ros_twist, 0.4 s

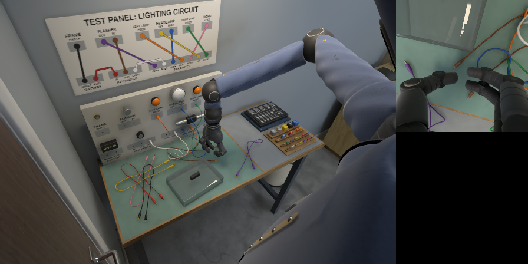R 664 -316 53, -4 -6 -100, 99 12 -5, 15, tips 0 -19 159, 15 18 160, -15 18 160. Base. Camera 110 247 912, 57 -47 -68, -62 -79 3

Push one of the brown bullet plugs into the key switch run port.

twist: {linear: {x: -0.046, y: -0.024, z: -0.069}, angular: {x: 0.12, y: -0.12, z: -0.44}}
gripper: {position: 0.015}
thumb: {thumb_x: 0.000, thumb_y: 0.000, thumb_z: 0.000}
index: {index_x: 0.000, index_y: 0.000, index_z: 0.000}
middle: {middle_x: 0.000, middle_y: 0.000, middle_z: 0.000}
cmd_vel: {linear: {x: 0.000, y: 0.000}, angular: {z: 0.000}}
